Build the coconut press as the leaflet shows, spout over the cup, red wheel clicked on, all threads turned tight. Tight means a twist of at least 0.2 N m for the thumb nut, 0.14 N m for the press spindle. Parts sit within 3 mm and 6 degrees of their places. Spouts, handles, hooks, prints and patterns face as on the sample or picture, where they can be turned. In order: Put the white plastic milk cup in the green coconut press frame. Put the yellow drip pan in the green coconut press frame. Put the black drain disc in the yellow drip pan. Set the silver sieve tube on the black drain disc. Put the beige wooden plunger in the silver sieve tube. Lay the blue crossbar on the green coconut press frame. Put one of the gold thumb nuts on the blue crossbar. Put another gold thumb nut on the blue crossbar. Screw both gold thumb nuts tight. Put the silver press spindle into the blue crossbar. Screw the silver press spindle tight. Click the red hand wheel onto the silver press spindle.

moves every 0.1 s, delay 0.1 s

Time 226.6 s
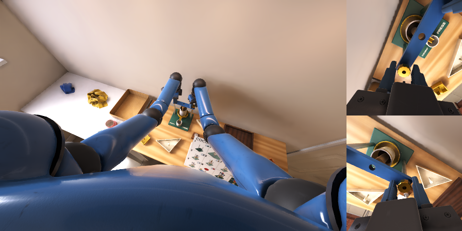C560 R543685381500600500591500541036e553627301 L508684394500600500500500400036e478619320

R500499500500450500500 L500499500500453499500
R500499499500450500500 L499499500500453499500
R500500499500450499500 L499500499499453500500
R500500500500450499500 L500500499499453500500
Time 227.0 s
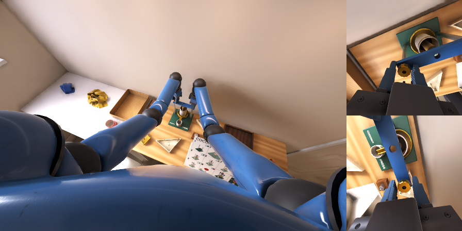C560 R543684381499600500537500593036e553626301 L508684394500600500567500425036e478620320

R499499500500450500500 L500499500500453500500
R499499500500450501500 L500499500500453500500
R500500499500453500483 L500500499500456500483
R501500500500471500500 L500500499500473500500
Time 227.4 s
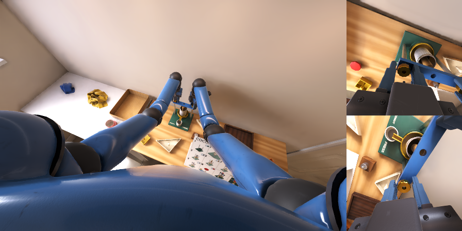C560 R543684381500600499462500593036e552626302 L508684394500600500599500488036e478619320

R500500500500493500500 L500500500500494500500
R500499500501520500500 L500499500500518500500
R500499499500541500500 L500499500500538500500
R499500500500549500500 L500499500500546500500
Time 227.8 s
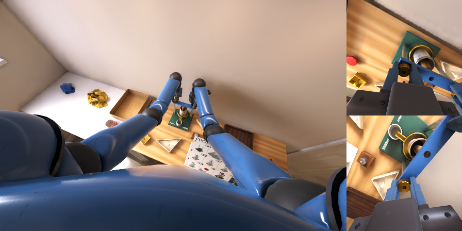C560 R543684381500600500468500595027e552626301 L508684394500600500599500483026e478619320

R499500500500550500500 L500499500500547500500
R499500500500550500500 L500499500500547500500
R499500500500550500500 L500499500500548500500
R499500500500550500500 L500499500500548500500
